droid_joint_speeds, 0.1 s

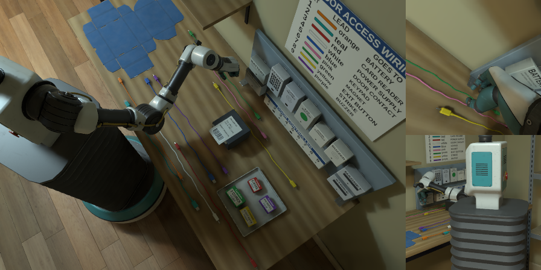R joints 29 22 79 -2 -77 25, 552 -461 76, -7 -10 -99, 84 -54 0, 11, tips 15 28 124, 15 65 126, 7 43 74, -10 40 66, -22 39 60. Torso joints 401. Base. Camera -100 -755 1216, 29 21 -93, 48 -87 -5

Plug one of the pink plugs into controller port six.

[-0.15, 0.29, -0.13, -0.24, 0.03, -0.21, 0.89, 0.000, 0.000, 0.000, 0.000, 0.000, 0.000, 0.000, 0.000, 0.000, 0.000, 0.000, 0.000, 0.000, 0.000, 0.000, 0.000, 0.000, 0.000, 0.00]
